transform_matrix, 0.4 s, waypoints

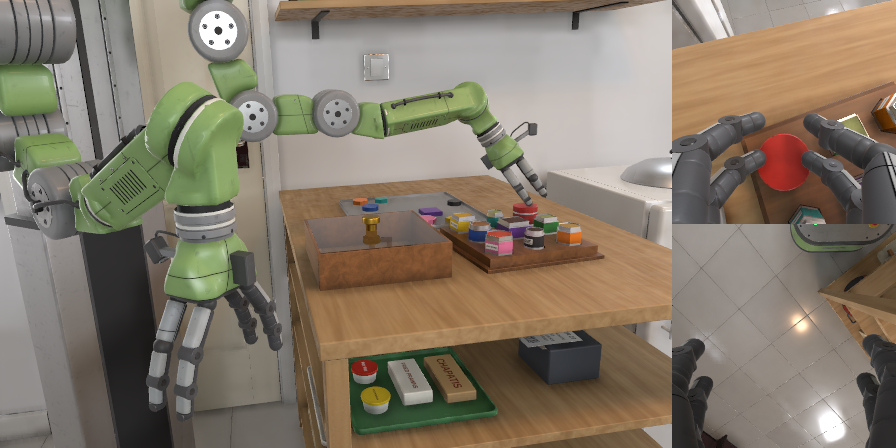R 451 -266 927, 0 0 -100, -1 100 0, 126, tips 18 -74 147, 18 74 147, -18 74 147, -18 -74 147. L 611 604 946, 53 21 -82, 37 -93 0, 31, tips 18 23 147, 18 -23 147, -18 -23 147, -18 24 147. Base. Camera 830 -648 1226, -49 83 -27, 87 50 -4
right matrix: -1.000 -0.009 -0.001 0.451 -0.009 1.000 -0.004 -0.266 0.001 -0.004 -1.000 0.927; gripper: 0.126; thumb: 0.018 -0.074 0.147; index: 0.018 0.074 0.147; middle: -0.018 0.074 0.147; ring: -0.018 -0.074 0.147
left matrix: 0.761 0.366 0.535 0.611 0.299 -0.930 0.212 0.604 0.575 -0.002 -0.818 0.946; gripper: 0.031; thumb: 0.018 0.023 0.147; index: 0.018 -0.023 0.147; middle: -0.018 -0.023 0.147; ring: -0.018 0.024 0.147
base: 0.000 0.000 0.000

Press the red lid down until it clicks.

right matrix: -1.000 -0.009 -0.001 0.451 -0.009 1.000 -0.003 -0.267 0.001 -0.003 -1.000 0.927
left matrix: 0.761 0.366 0.535 0.609 0.298 -0.930 0.212 0.602 0.575 -0.002 -0.818 0.925; middle: -0.018 -0.024 0.146; ring: -0.018 0.024 0.146
